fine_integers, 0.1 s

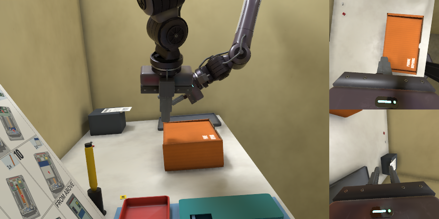R 437 -415 106, 89 -1 -45, 45 0 89, 28. L 430 -96 122, 9 -37 -92, -100 -4 -8, 0. Base. Camera 417 639 278, 2 -98 -19, -100 0 -8
43667,-41545,10624,15492,15380,9468,2791,43024,-9638,12211,20638,-20244,4911,0,0,0,0

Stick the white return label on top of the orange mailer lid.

47801,-45029,9785,14734,14575,10104,2491,42953,-9638,12223,20631,-20244,4919,18,3,3,2
